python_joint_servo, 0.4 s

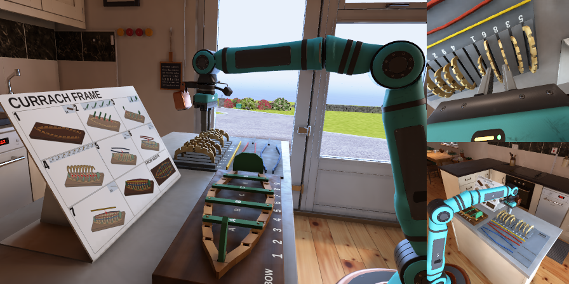R joints 14 12 83 1 85 -4, 758 -168 119, 0 1 -100, 17 98 1, 21. Camera 573 828 309, 15 -96 -23, -99 -16 3
arm.servo_j([0.240, 0.202, 1.454, 0.009, 1.485, -0.067])
arm.gripper.move(0.021)

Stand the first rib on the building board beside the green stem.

arm.servo_j([0.303, 0.249, 1.428, 0.003, 1.465, -0.247])
